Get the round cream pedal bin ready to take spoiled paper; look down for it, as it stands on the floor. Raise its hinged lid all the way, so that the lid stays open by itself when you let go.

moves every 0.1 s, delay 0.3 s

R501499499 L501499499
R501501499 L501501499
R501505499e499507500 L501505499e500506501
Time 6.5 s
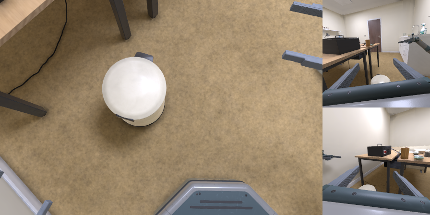C582 R576666320404507527528518594128e677715247 L422674229548507588588492453128e433598188

R500512499e499514500 L500511499e501513501
R500519499e499521501 L500519499e501520501
R501525500e500525500 L501525499e499525501
R501530499e500529498 L501530499e496529501
R501529499e500529499 L501528499e497528501
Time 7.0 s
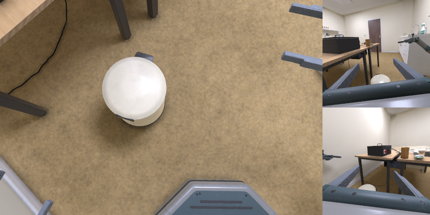C582 R576669319404507527528518594128e677718247 L422676229548507588588492453128e433600188

R500526499e499527500 L500526500e499526501
R501523499e499525501 L501524500e500525501
R501524499e499525500 L501524499e500525501
R501523499e499525500 L501522499e501524501
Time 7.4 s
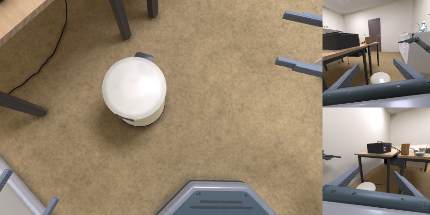C582 R576679319404507527528518594128e677727246 L422686229548507588588492453128e432610188

R500523499e499524500 L500522499e501524501
R500523499e499524500 L500523499e501524501
R500523500e500525500 L500524499e500525501
R501523500e500525501 L501523499e501525501
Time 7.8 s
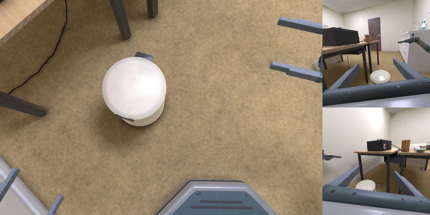C582 R576688319404507527528518594128e677736246 L422695229548507588588492453128e432619188

R501524500e499526500 L501524499e501525501
R501525499e500526500 L501524500e500525501
R500524499e500525500 L500523500e500525501
R500522499e500524500 L500522499e501524501
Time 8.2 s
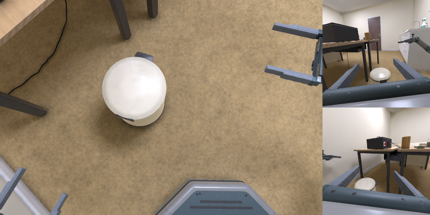C582 R576696320404507527528518594128e677745246 L422704229548507588588492453128e432628188

R501518499e499522502 L501518499e504522501
R501513499e499517502 L501513499e505516501
hold
hold
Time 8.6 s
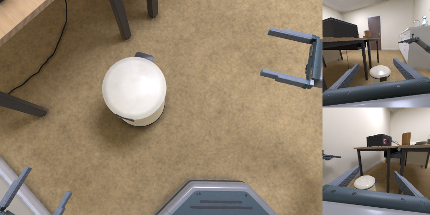C582 R576705320404507527528518594128e677754246 L422713229548507588588492453128e432637188

hold
hold
R499501500
R493506502500500497500
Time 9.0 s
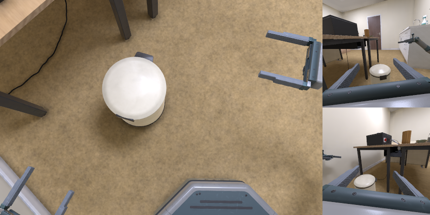C582 R576709319404507527528519594128e677758247 L422716229548507588588492453128e433641188

R484513504499501494460
R472521507498501490460
R463528509497502488460
R455534511497502485460
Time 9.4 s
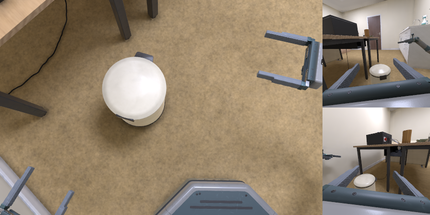C582 R574710320404509527528518594128e676758247 L422716229548507588588492453128e433641188

R452536512497503483460
R449537513497503482460
R450537513496503482460
R450537513496503482486
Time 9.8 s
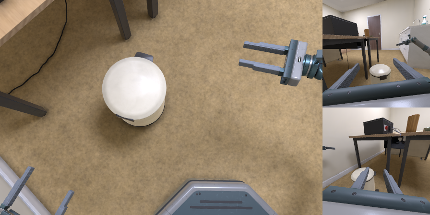C582 R560721324407525528532517593043e671754252 L422716229548507588588492453128e433641188

R450537513496503482500
R450538513497503482500
R451538513497503482500
R452538513497503482500
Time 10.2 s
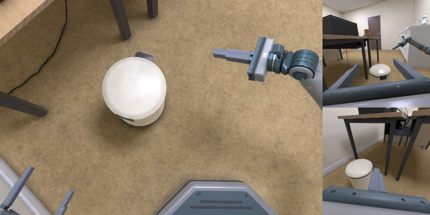C582 R542735329416546529539513591000e658746261 L422716229548507588588492453128e433641188

R453539513496503482500
R454540512496503482500
R456541511497503483500
R462539509498503484500
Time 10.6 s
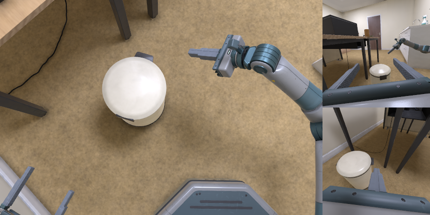C582 R524749334429564529543508590000e638738268 L422716229548507588588492453128e433641188

R469535508498503486500
R478526506498502489500
R485519504499502493500
R492510502500501496500
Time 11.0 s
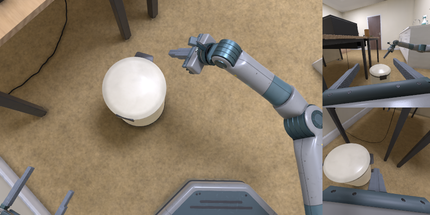C582 R509764338445579527547503588000e615732270 L422717229548507588588492453128e433641188

R497504500
hold
hold
hold
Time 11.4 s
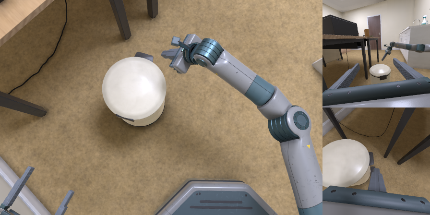C582 R503770339452584527549500587000e601730268 L422716229548507588588492453128e433641188

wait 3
R501498499
hold
hold
R500498500
hold
hold
R498513500
R494528500
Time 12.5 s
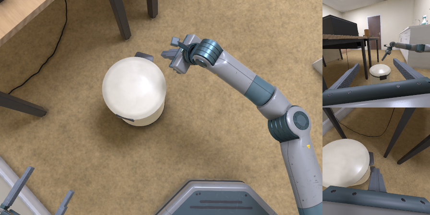C582 R503770339452584527549500587000e601730268 L422716229548507588588492453128e433641188

R490545500
R486551500
R482551501
R478544501
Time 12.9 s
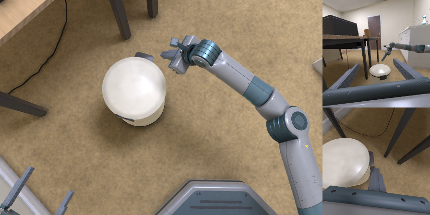C582 R503774339452584527549500587000e600732268 L422716229548507588588492453128e433641188

R477531501
R478516501
R484500500
R491488500
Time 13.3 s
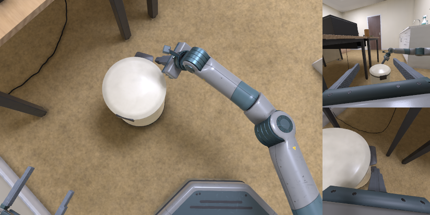C582 R496793340452584526549500587000e592740265 L422716229548507588588492453128e433641188

R497478501
R499470500
R499460499
R500451497
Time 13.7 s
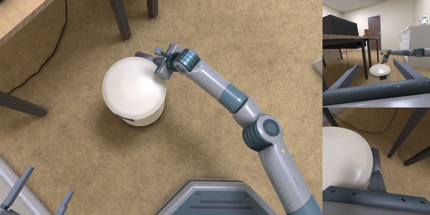C582 R490796340452584527549500587000e583740262 L422717229548507588588492453128e433641188

R498442493
R497437487500499500500
R494436480499497499500
R493438475499496499500e496470501
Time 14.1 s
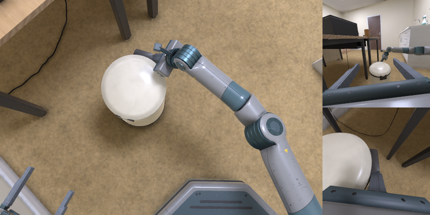C582 R490784340452584527549500587000e584733264 L422716229548507588588492453128e433641188

R490441468499494498500
R489445463499493498500
R488448458499492498500
R487451455499492498500
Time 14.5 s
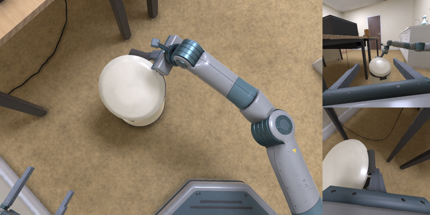C582 R488762334452584525546500589000e585722265 L422716229548507588588492453128e433640188

R486454452498491498500
R485458449498491498500
R484463445498491498500
R483467443499492497500
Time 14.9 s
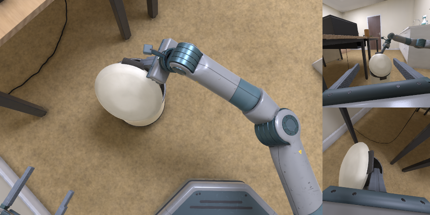C582 R484744321452585521538499592000e585712264 L422717229548507588588492453128e433640188

R483474441499492498500
R483480440499493498500
R484487445
R486492452500497499500
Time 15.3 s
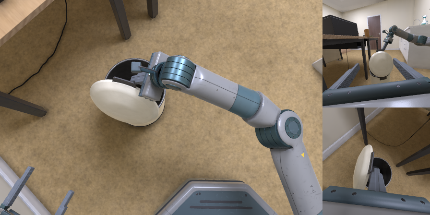C582 R478731302453587514528500596000e582704262 L422716229548507588588492453128e433640188

R490496463
R493498474
R497499485499499500500
R499499493
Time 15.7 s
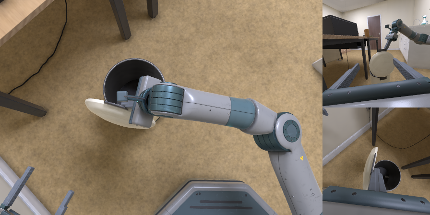C582 R472726283454588511523499597000e579701260 L422716229548507588588492453128e433640188

hold
hold
hold
R506497503e501503501
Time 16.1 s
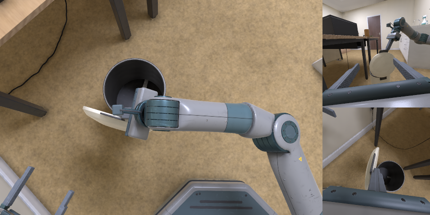C582 R470725277454588511522499598000e578700260 L422717229548507588588492453128e433640188

R513494510499499499500e505502502
R524489519
R532485525499500498540
R539479527500500498540
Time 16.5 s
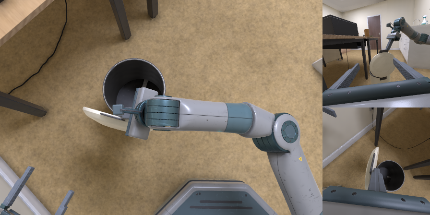C582 R471725277454588510521500598000e579701260 L422717229548507588588491453128e433640188

R542475524500500497540
R541474519500500498540
R537476513500500498540
R528481508500500498540
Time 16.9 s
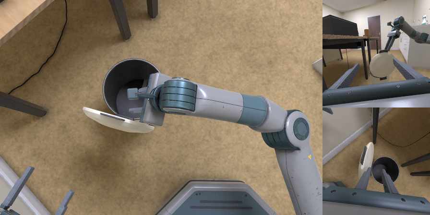C582 R482720286456589510521500598055e585699262 L422716229548507588588492453128e433640188

R520486504500500499530
R511492502
hold
hold
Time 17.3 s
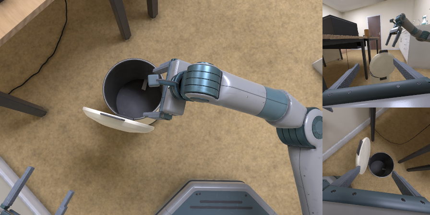C582 R494712290458590510521499598128e593694263 L422716229548507588588492453128e433640188

hold
hold
hold
hold
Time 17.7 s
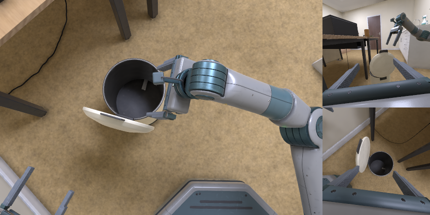C582 R496711291458590509521500598128e595693264 L422716229548507588588492453128e433640188

hold
hold
hold
hold
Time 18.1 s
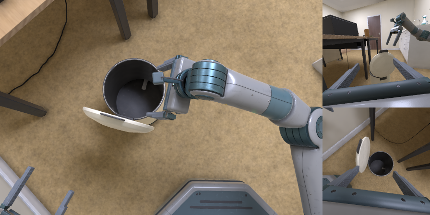C582 R496711291458590509521500598128e595693264 L422716229548507588588492453128e433640188

hold
hold
hold
hold
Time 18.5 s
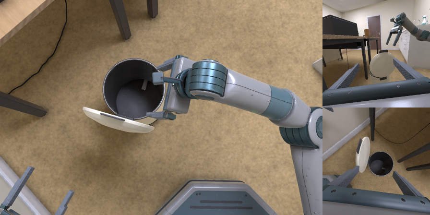C582 R496711291458590509521500598128e595693264 L422716229548507588588492453128e433640188

done
